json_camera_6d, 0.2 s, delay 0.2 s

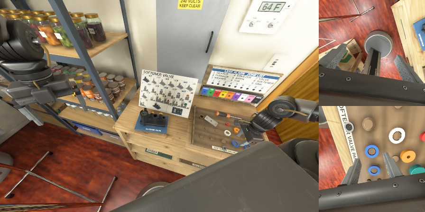R 482 199 632, 0 67 74, 15 -73 66, 51. L -316 25 351, -7 76 65, 82 -33 47, 110. Head -20 48. Camera 1523, 0 -67 -74
{"right": {"position": [0.482, 0.199, 0.632], "rotation": [-0.989, -0.110, 0.100, 0.148, -0.735, 0.662], "gripper": 0.051}, "left": {"position": [-0.316, 0.025, 0.351], "rotation": [-0.571, -0.564, 0.596, 0.818, -0.333, 0.469], "gripper": 0.110}, "head": [-0.349, 0.838]}

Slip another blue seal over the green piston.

{"right": {"position": [0.485, 0.218, 0.653], "rotation": [-0.989, -0.109, 0.101, 0.148, -0.734, 0.663], "gripper": 0.051}, "left": {"position": [-0.316, 0.025, 0.351], "rotation": [-0.571, -0.564, 0.596, 0.818, -0.333, 0.469], "gripper": 0.110}, "head": [-0.349, 0.838]}
